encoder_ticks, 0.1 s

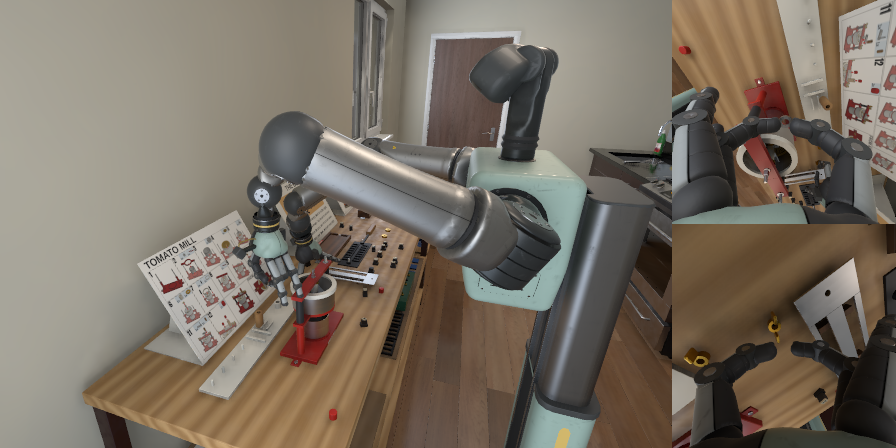R joints 98 15 -134 66 -70 20 -102, 601 -262 34, -13 -24 -96, -46 -84 28, 14, tips 0 -17 129, 23 101 131, 0 15 131, -23 101 131. L joints 118 21 -117 94 -72 23 -40, 562 119 216, 1 1 -100, 94 -34 1, 9, tips 0 15 129, 23 -78 145, 0 -11 131, -23 -81 144. Torso joints 811. Base. Camera 157 804 676, 30 -88 -36, -95 -33 1
3161,2217,527,2797,1247,2279,887,14,0,-17,129,23,101,131,0,15,131,-23,101,131,3387,2286,714,3114,1226,2315,1597,9,0,15,129,23,-78,145,0,-11,131,-23,-81,144,811,0,0,2048

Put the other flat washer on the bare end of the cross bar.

3161,2218,527,2799,1247,2279,888,14,0,-17,129,23,103,129,0,15,131,-23,102,129,3408,2291,716,3190,1245,2312,1763,0,0,10,126,23,-78,145,0,-3,126,-23,-81,144,811,0,0,2048
